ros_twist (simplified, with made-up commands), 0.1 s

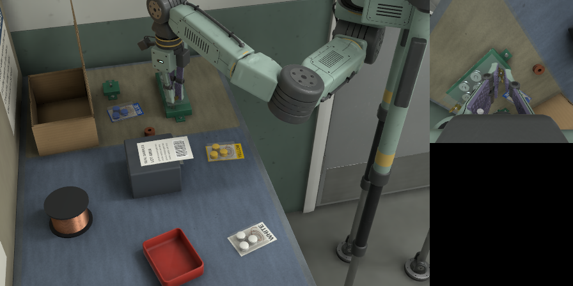R 648 211 64, 0 1 -100, 20 98 1, 10. Base. Camera 213 1277 895, 22 -72 -66, -96 -29 0

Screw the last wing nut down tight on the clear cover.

twist: {linear: {x: 0.000, y: 0.000, z: 0.000}, angular: {x: 0.00, y: 0.00, z: 0.00}}
gripper: {position: 0.007}
cmd_vel: {linear: {x: 0.000, y: 0.000}, angular: {z: 0.00}}
